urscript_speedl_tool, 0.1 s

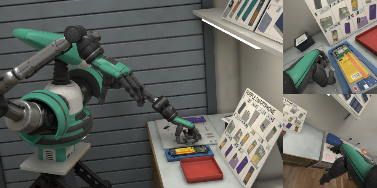R -87 350 1200, 0 100 0, 97 0 -25, 96, tips 15 -12 123, 21 106 124, 4 106 125, -13 107 122, -28 104 102. L 142 782 1885, 2 97 -23, -100 1 -5, 16, tips 17 -25 106, 17 -69 108, 7 -43 74, -10 -40 66, -21 -40 59. Base. Camera 1650, -2 27 96, 100 9 0

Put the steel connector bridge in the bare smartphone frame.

speedl(in_tool([0.000, 0.000, 0.000, 0.00, 0.00, 0.00]), a=5) # right
rq_move(0) # right
set_thumb([0.000, 0.000, 0.000]) # right
set_index([0.000, 0.000, 0.000]) # right
set_middle([0.000, 0.000, 0.000]) # right
set_ring([0.000, 0.000, 0.000]) # right
set_little([0.000, 0.000, 0.000]) # right
speedl(in_tool([-0.003, 0.004, 0.021, -0.02, -0.03, -0.05]), a=5) # left
rq_move(211) # left
set_thumb([0.000, 0.000, 0.000]) # left
set_index([0.000, 0.000, 0.000]) # left
set_middle([0.000, 0.000, 0.000]) # left
set_ring([0.000, 0.000, 0.000]) # left
set_little([0.000, 0.000, 0.000]) # left
set_base([0.000, 0.000, 0.00])
